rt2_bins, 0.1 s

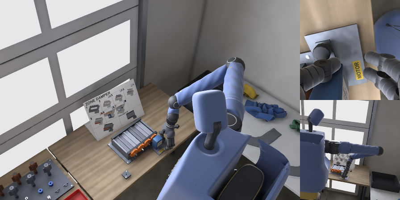R 467 -362 41, 1 17 -99, -93 36 5, 38, tips 0 -27 175, 15 34 178, -15 34 178. Base. Camera -164 689 1736, 42 -55 -72, -76 -64 5

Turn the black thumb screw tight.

0 132 124 128 128 128 128 172 128 127 128 128 128 128 128 128 128 128 128 128
